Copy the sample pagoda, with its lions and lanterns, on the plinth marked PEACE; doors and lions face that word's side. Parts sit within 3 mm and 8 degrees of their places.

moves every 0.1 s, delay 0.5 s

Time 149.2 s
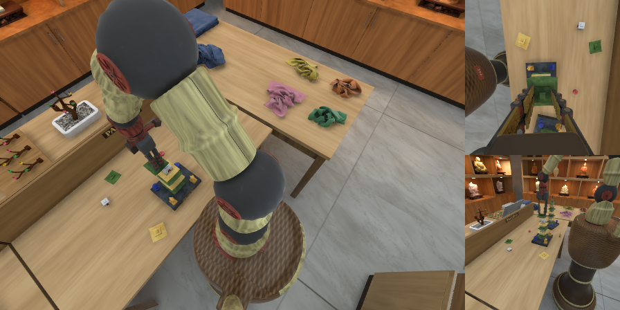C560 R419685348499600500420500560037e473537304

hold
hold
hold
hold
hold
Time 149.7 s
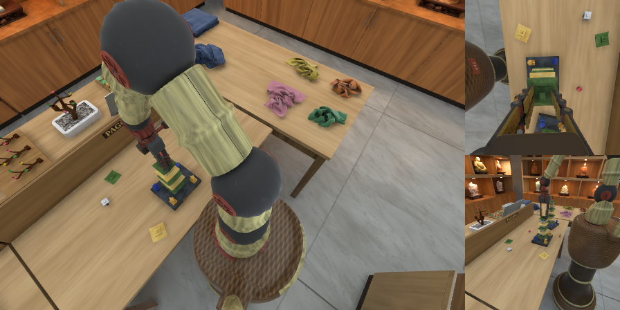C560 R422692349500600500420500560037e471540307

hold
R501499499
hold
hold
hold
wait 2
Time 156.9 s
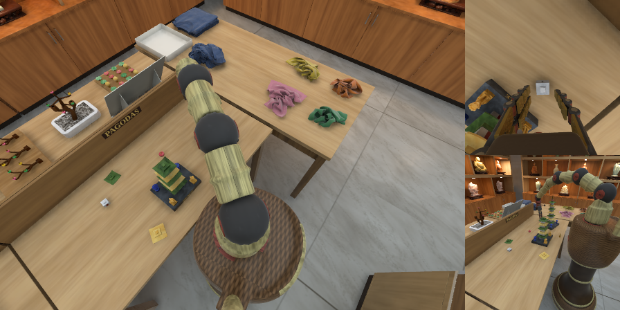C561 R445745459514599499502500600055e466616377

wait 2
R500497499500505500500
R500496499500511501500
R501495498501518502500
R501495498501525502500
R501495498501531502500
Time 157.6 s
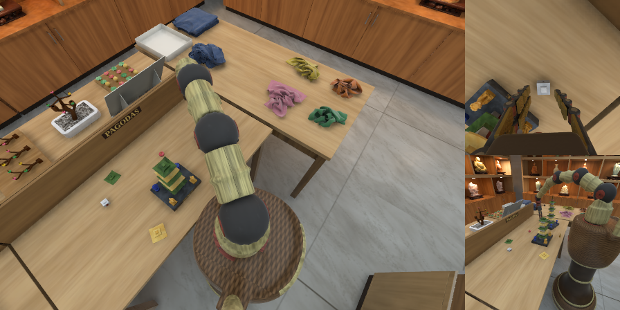C561 R445744458514599499502500600055e466615377

R500496498501534502500
R500496499502536503500
R500495499502536503500
R500495499503537502500
R500496498503537502500
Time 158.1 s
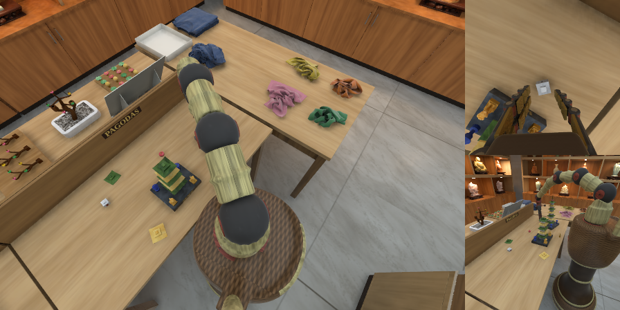C561 R445743458511599496532500595055e467616378

R500496498503536501500
R501495499503536501500
R500495499503537501500
R501496498503537500500
R500495499504536499500
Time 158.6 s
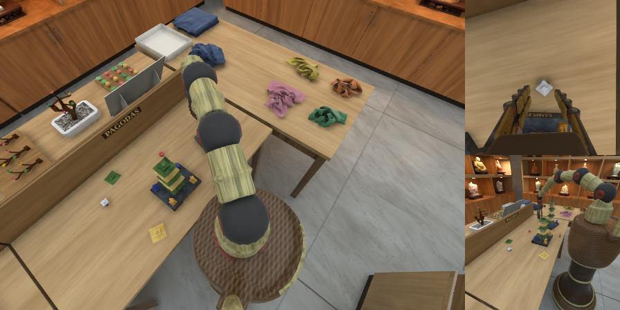C561 R444742458503600496583500555055e470613378

R500496498503536499500
R501495499503536499500
R502495499503537498500
R501497499503537498500
R501498499503537498500
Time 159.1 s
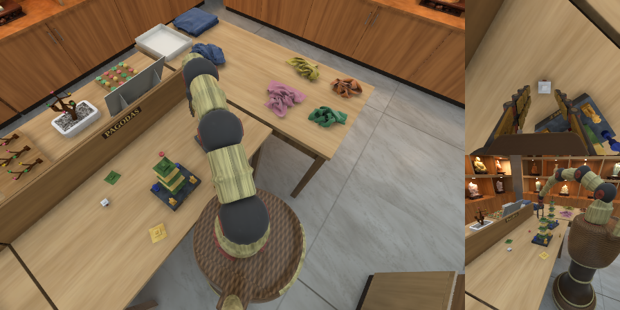C561 R444741459500600500600500492055e471609377

R501499499503536497500
R501500499502536496500
R500500499502534497500
R500500498501532497500
R501499498501527497500
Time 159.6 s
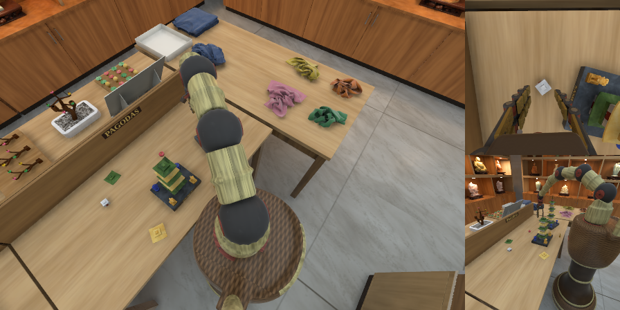C561 R444740459504600504573500432055e469607376

R501500498501521498500
R501500498501515499500
R501501498500511499500
R501504499
R500507499500502500500
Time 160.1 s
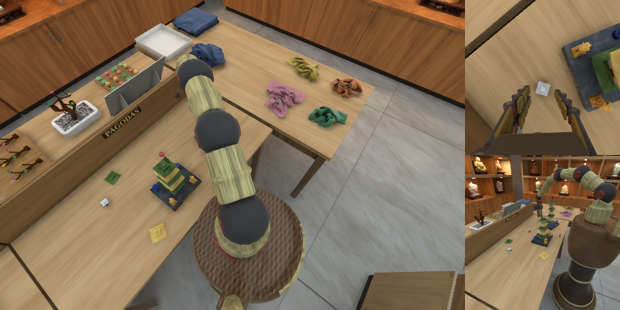C561 R445741459512599502520500402055e467612376

hold
R501500498
hold
R501498498
R500499499
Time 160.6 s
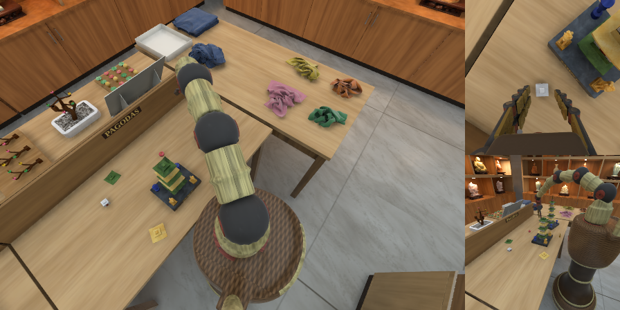C561 R445743459514599500499500400055e466616377

R501505499
R502512499
R502516499
R501515499500500500486
R500512499
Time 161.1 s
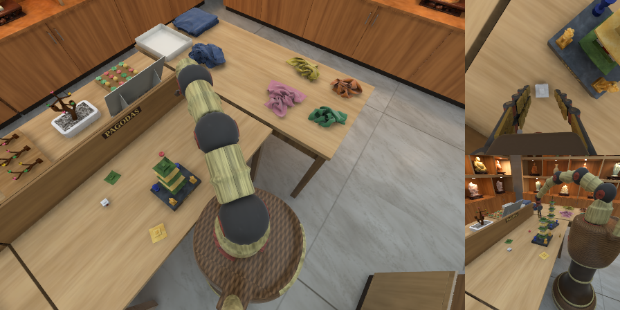C561 R445744459514599500498500400055e466616377

R500508499
hold
R501499498
hold
R501498498501500500483
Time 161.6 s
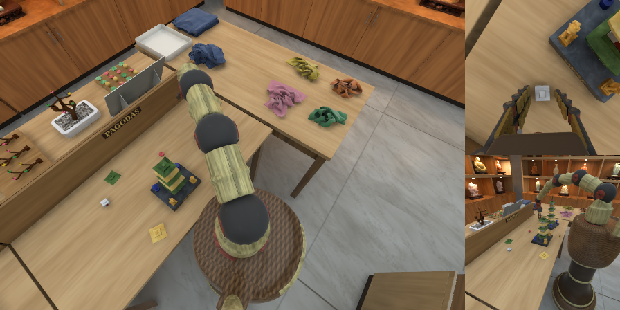C561 R445752459514599499498499400055e466623378

hold
hold
hold
hold
hold
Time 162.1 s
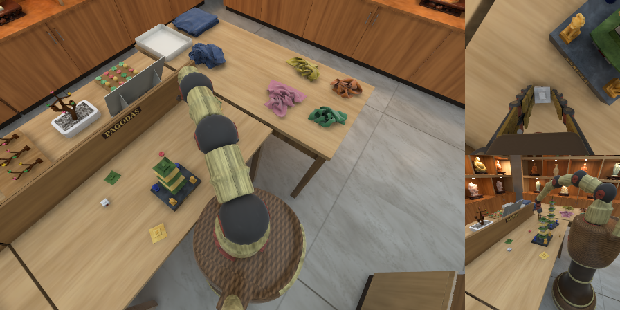C561 R445754459514599499498500400041e466624378

hold
hold
R500490498
R500481497
R499467494500499500500
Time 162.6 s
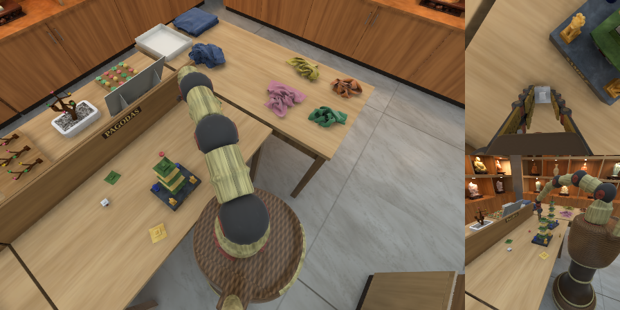C561 R445754459514599500498500400034e466624378

R499459487499496500500
R497454480500488500500
R495457474500479500500
R494463471499472500500
R494469471499467500500
R495474472499465500500
R495476473499464500500
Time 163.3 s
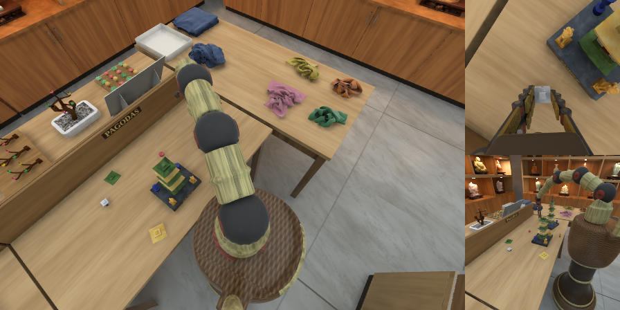C561 R445741455514599501503501400034e466606373

R495478473499464500500
R495480472499465500500
R495481472499465500500
R495481472499465500500
R494481472500464500500
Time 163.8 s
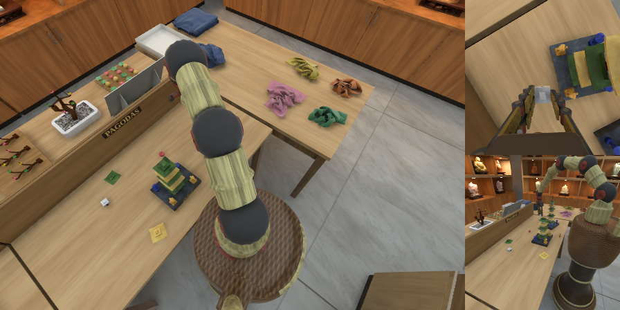C561 R442724442511599509555501417034e466584362

R494482471500464500500
R494484469499464500500
R494484470499465500500
R494484470499465500500
R494484470499464500500
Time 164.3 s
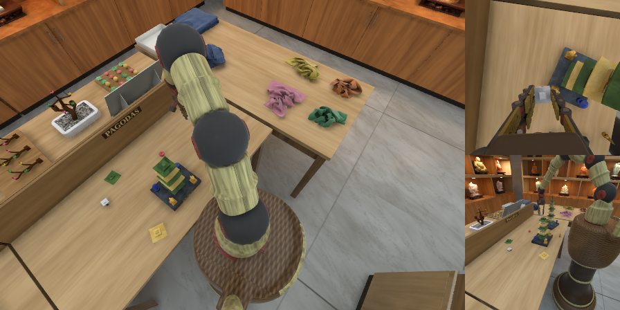C561 R439715428504599514594501467034e468569351

R494485469499464500500
R494486469499464500500
R494486469499464501500
R494485469499464501500
R494485469499465500500
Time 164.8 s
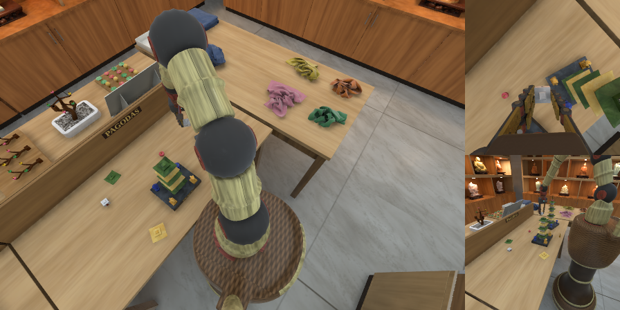C561 R435707413496599514595500531034e470558341

R494485469499465500500
R494486468499464500500
R494486469500464501500
R494486468499464501500
R494485469499464500500
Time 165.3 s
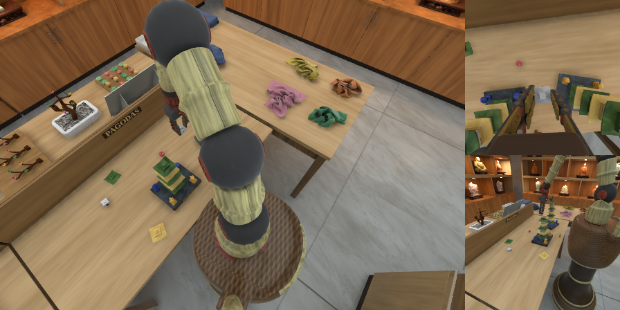C561 R432700398488599508556500583034e473551332

R495485469499464500500
R495486469500464500500
R494485468500465501500
R494484466499466500500
R494484464499470500500
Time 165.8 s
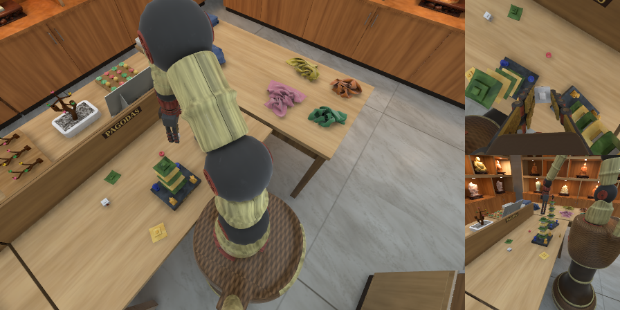C560 R429694382486599500495500600034e475546323

R493485464499475500500
R494489464499482500500
R494493468499489500500
R496501477499495501500
R498507487499498501500
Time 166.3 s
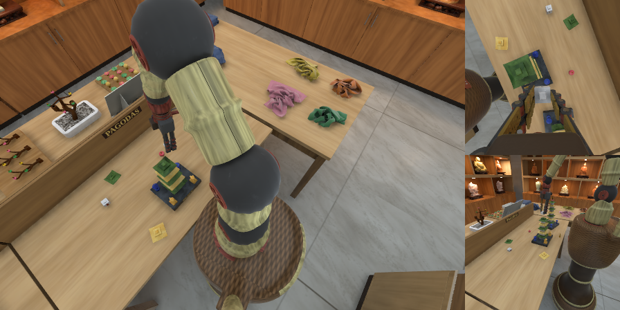C560 R426687365489599492437499577034e476541313

R500509494
R501507499500500500500
R501504500
hold
hold
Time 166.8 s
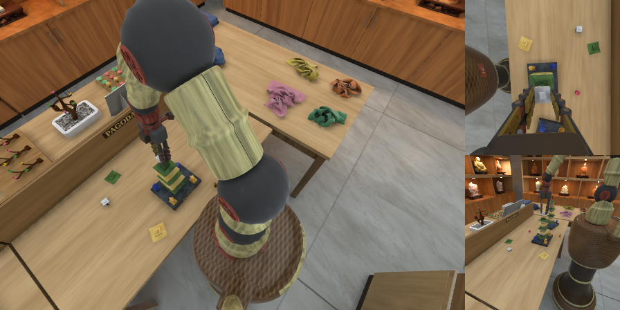C560 R423684351492599489420500560034e477539307

hold
hold
hold
R502499500
R502499500
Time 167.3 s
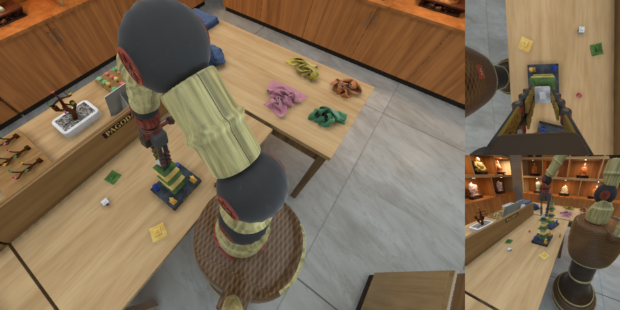C560 R422688349492599489420500560034e476540308

hold
hold
hold
hold
hold
R500501500
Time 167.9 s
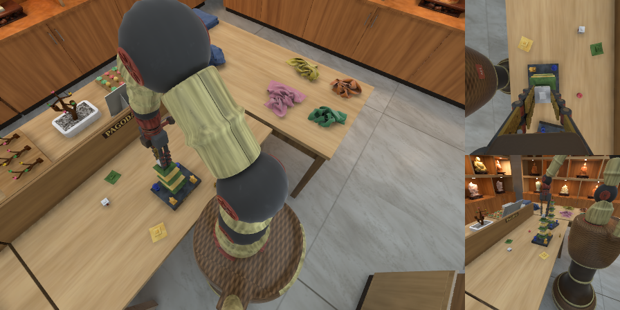C560 R423688350492599489420500560034e476540308

R500503500
R500505499
R500504499
R501503499
R501502500
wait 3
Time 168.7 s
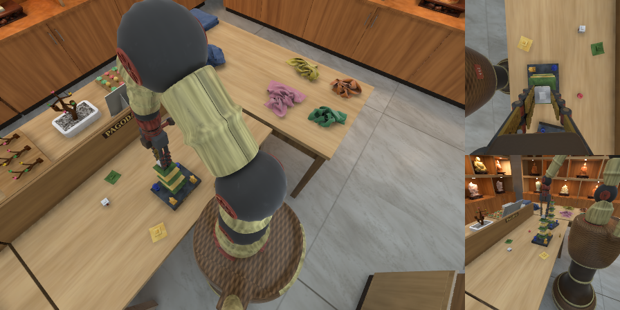C560 R422690350492599489420500560034e474541309

R501499499500500500515
hold
hold
hold
hold
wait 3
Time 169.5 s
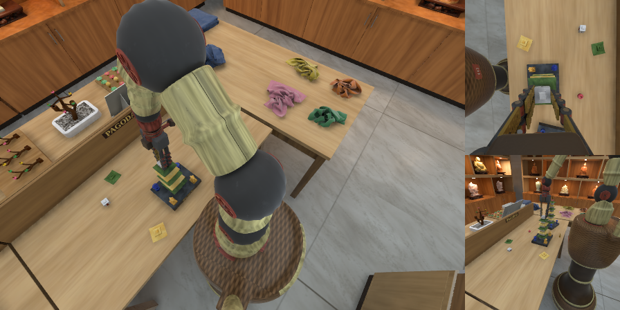C560 R422691350492599489420500560034e474541310

hold
hold
R501490499
R500482496
R498476488501501500500
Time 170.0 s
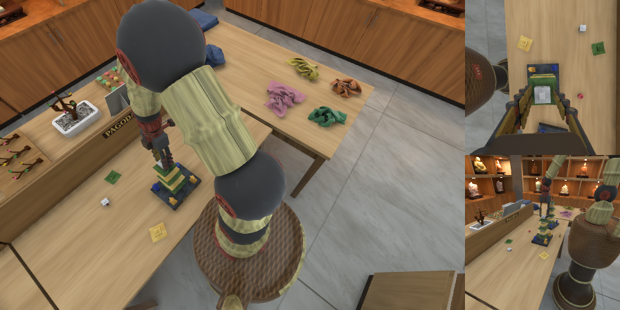C560 R422691350492599489420500560049e474541310

R496478477501502499504
R493486469501503499500
R491499463501505499500
R490515460501507499500
R490528459501508498500
R490540458501510498500
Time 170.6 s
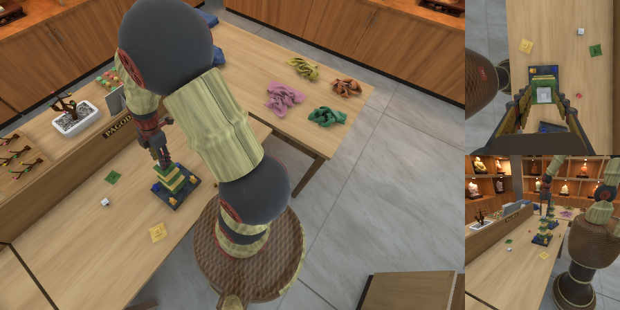C560 R421683345492599490421500561049e478537303

R491546459502511498500
R492549460502511498500
R492550462502511499500
R492551463502511499500
R492551464501511498500
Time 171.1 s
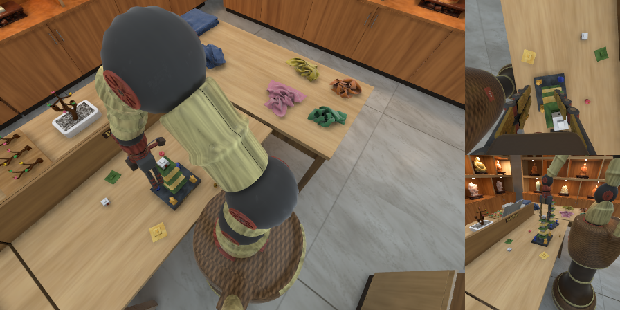C560 R415693325494600494429500571053e472539298

R493550465501510498500
R494547469501509499500
R496541475501506500500
R498534481500504500500
R499526488
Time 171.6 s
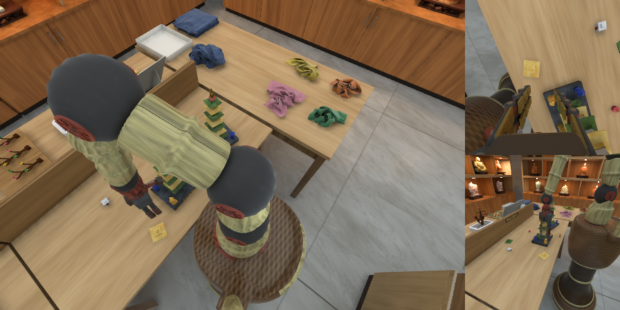C560 R411720305498600499445500584053e448553295

R499519494
R500513498
R501509500
R501504500
hold
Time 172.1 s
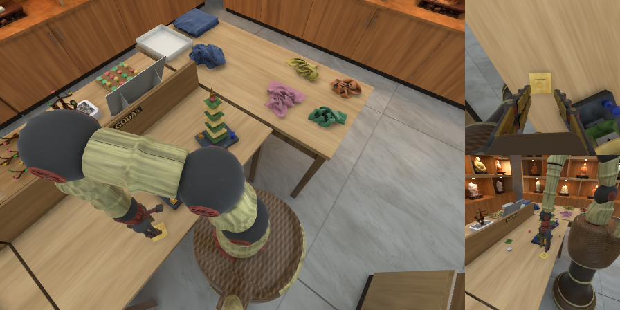C560 R408740293501600501454500589053e432569289

hold
hold
hold
hold
R502499502
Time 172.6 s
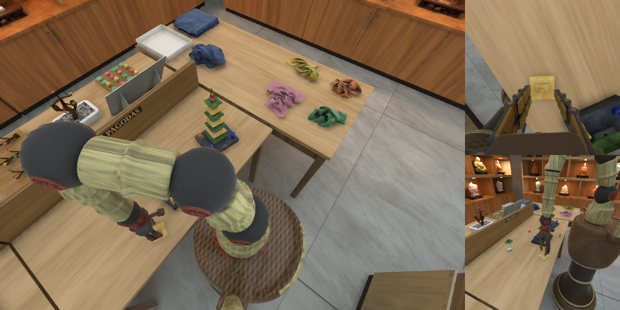C560 R408745292500600500454500589053e429574289

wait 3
R501504500
R501509500
R502512500
R501512501500500500486
R501510501
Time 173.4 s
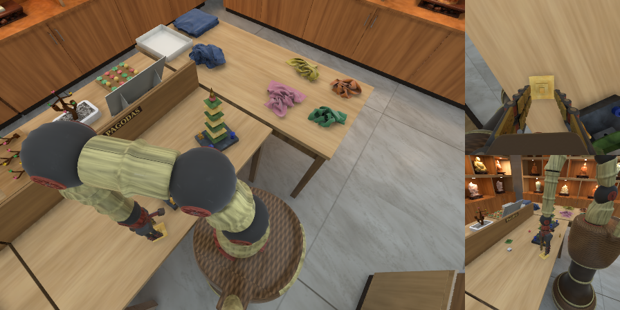C560 R408745292500600500454500589053e429574289

R501506501
R502502500
R502500500
hold
R501499500500500500481
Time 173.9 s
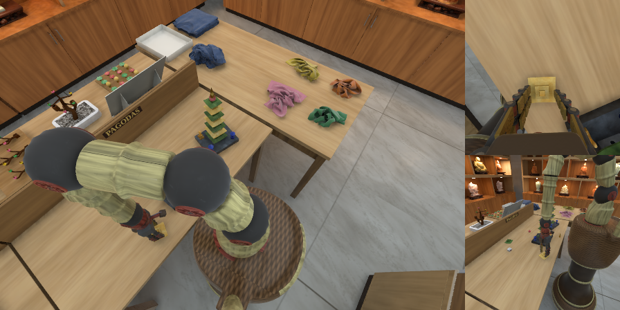C560 R408752292500600500454500589053e426579290

hold
hold
R501498501
hold
hold
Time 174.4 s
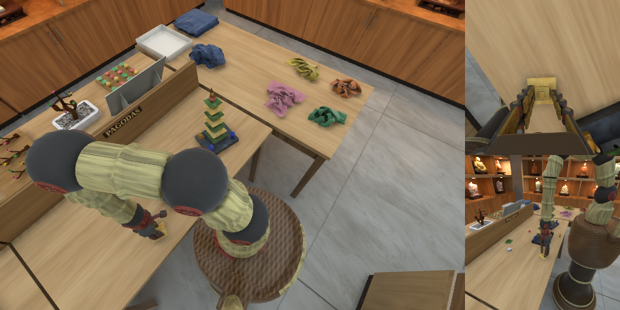C560 R408753292500600500454500589036e425580290

hold
hold
R501490501
R501481502
R503469506500499500500
R504459512500498500500
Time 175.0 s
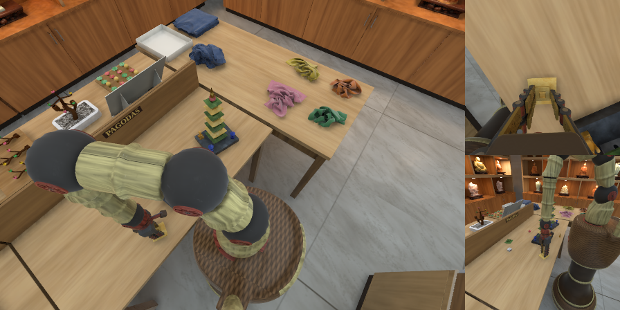C560 R408753292500600500454500589032e425580290

R506450520500496500500
R507445526500493500500
R508444529500492500500
R508444530500491499500
R508444531500490499500
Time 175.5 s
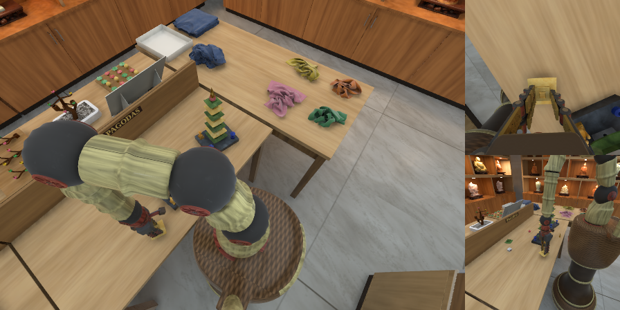C560 R409741295500600500452500588032e432570291

R508444532500490499500
R509444532500491499500
R509445532500491499500
R509446534501491499500
R509447536501491499500
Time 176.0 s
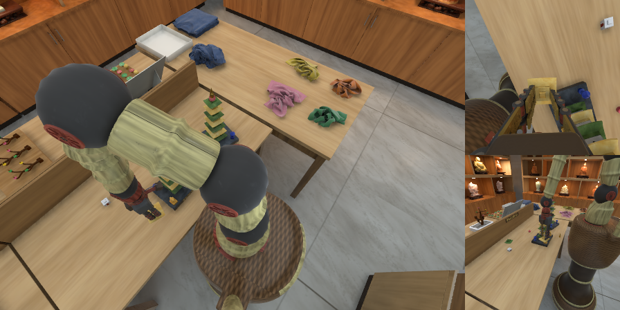C560 R412713309499600500440500580032e454548296

R509452537500491499500
R510459537500492499500
R510473537501493499500
R509485535501495500500
R509500532501497500500
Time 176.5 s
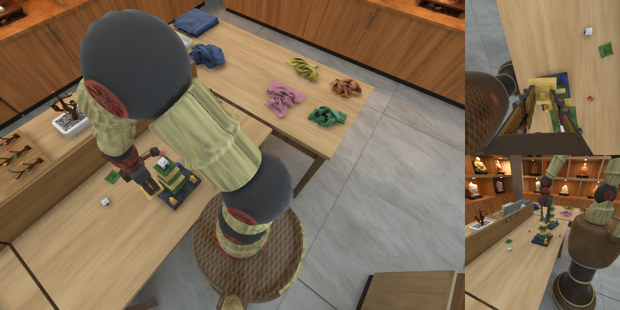C560 R416685326499600500428500569032e475535294

R507509530501498500500
R506515520
R503514510
R502512503
R502508500
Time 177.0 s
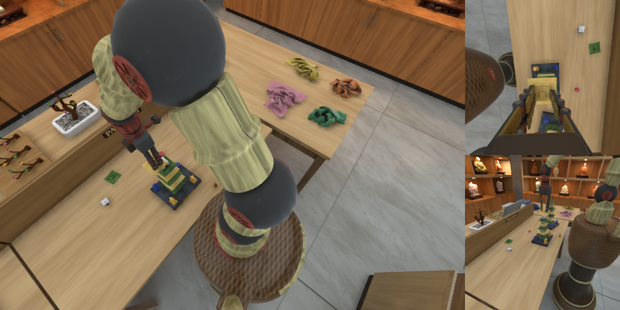C560 R420673344499600500421500561032e480533297

R501503499
hold
hold
hold
hold
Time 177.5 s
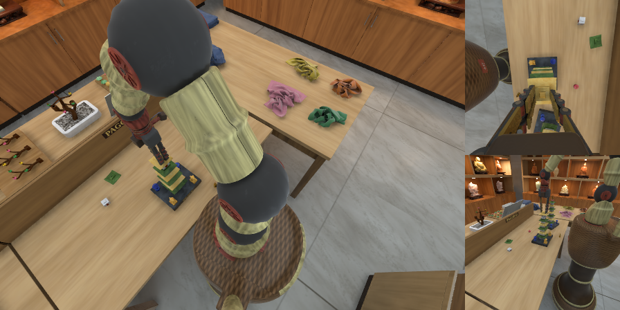C560 R422681350500600500420500560032e477535302

hold
R501498499
hold
hold
hold
hold
R501499499
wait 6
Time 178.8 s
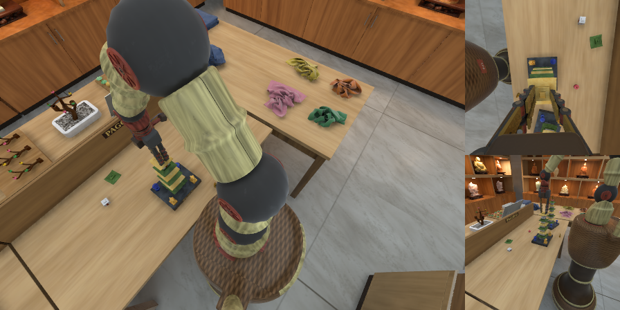C560 R422681349500600500420500560032e476536302

R502500500
R502503501
R502504501
R501504500
R501503499
R501502499
hold
R501499500
hold
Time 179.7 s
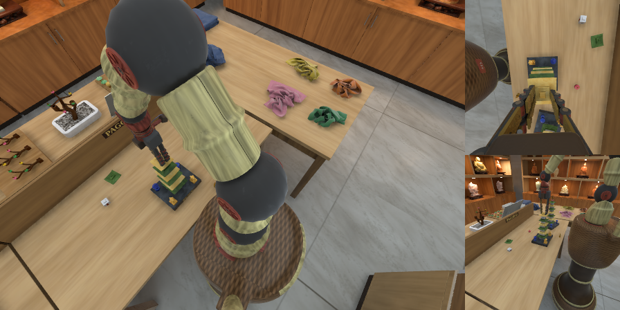C560 R422683350500600500420500560032e475536303

hold
R501499499500500500515
hold
hold
hold
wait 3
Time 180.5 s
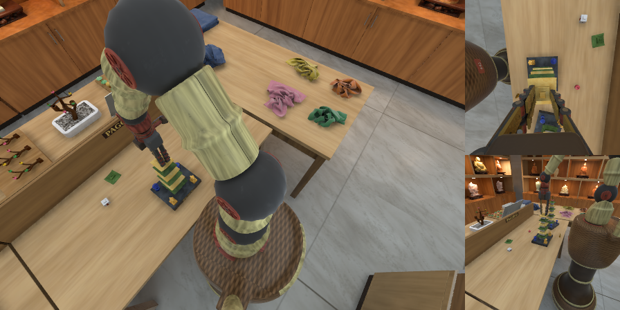C560 R422684350500600500420500560032e474537304

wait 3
R500491500
R498483499
R488478496
R477479493500500500503
R465484491500501500500
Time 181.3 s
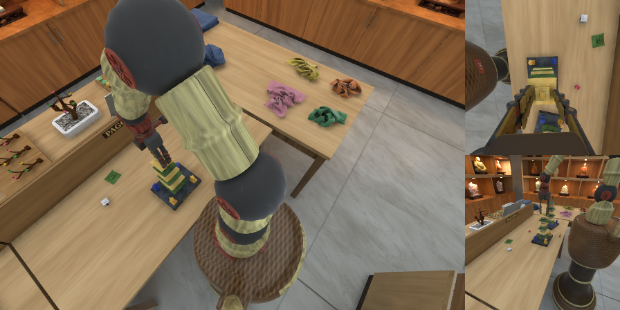C560 R422685350500600500420500560047e474537304

R456493489
R452505487499501500500
R451517487499502500500
R453527487500502501500
R454534487500502501500
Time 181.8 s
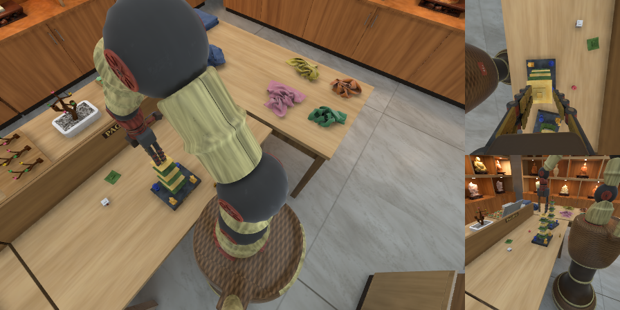C560 R415676348500600500420500560047e473535301

R455538487500502501500
R456541487500502502500
R457542488500502502500
R459543489500502502500
R459544490500502502500
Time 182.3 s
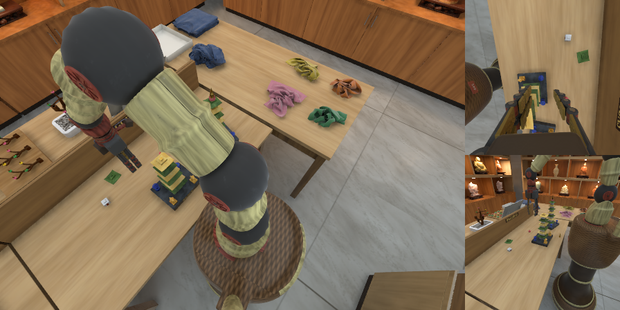C560 R390684341501600500422501563050e455544304

R460545489500502502500
R460545489500502501500
R460544490500503501500
R462543491
R466541492500502502500
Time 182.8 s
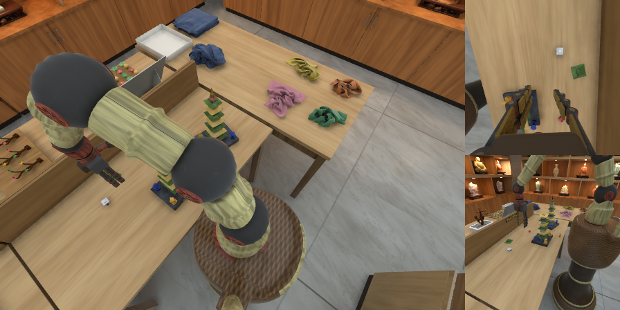C560 R367706334501600500425501566050e432563307

R473536493
R480530495
R489523498
R494517499
R498511500
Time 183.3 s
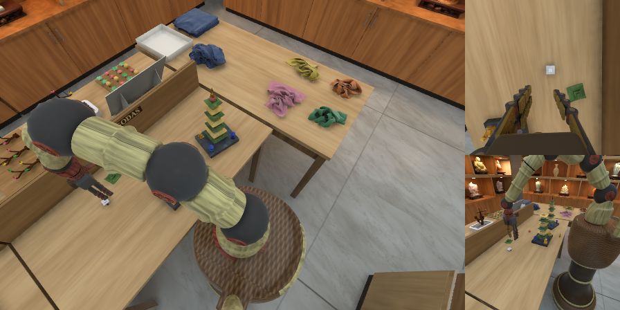C560 R346730328502600500427502569050e414587307

R500507500
R501503501
hold
hold
hold
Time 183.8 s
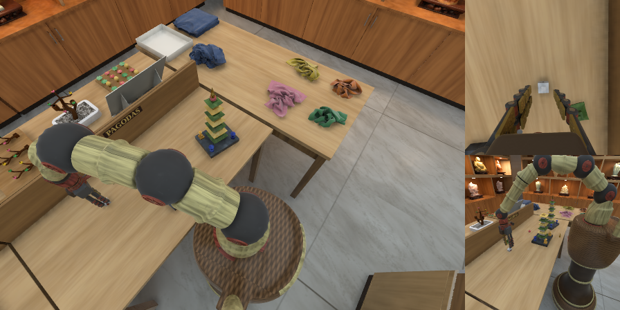C560 R338744326501600499428501569050e408599306

hold
Re495502501
R502498501
hold
hold
hold
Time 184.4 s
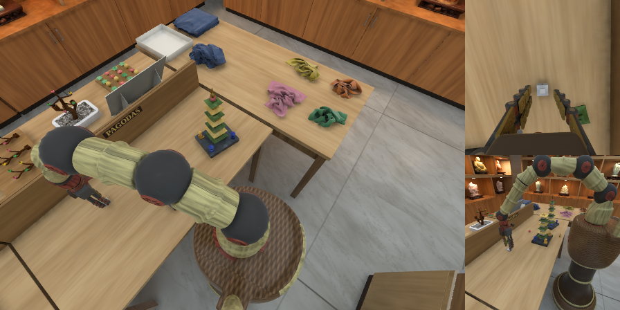C560 R338745326500600500428501569050e408600306

R502504500
R502510500
R503514500
R501513501501499501486
R501511501
R502508500500500500500
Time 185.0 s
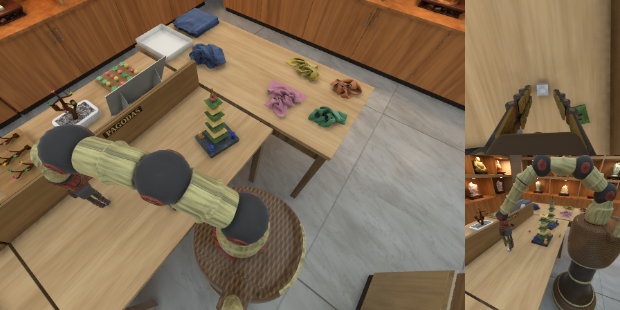C560 R338746326500600500428500569050e407600307

hold
R502500500
R501498500
R501498500500500501482
hold
